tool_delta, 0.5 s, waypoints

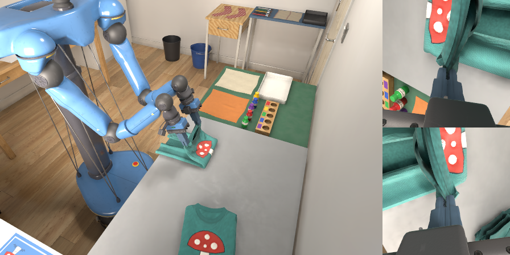R -22 833 796, 39 91 -15, 84 -42 -34, 3. L 37 834 938, 39 91 -16, -84 42 35, 3. Base. Camera 958, 0 68 73, 100 -1 0

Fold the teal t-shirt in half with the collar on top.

R500499498500500500497 L500501498500500500497 B498500500
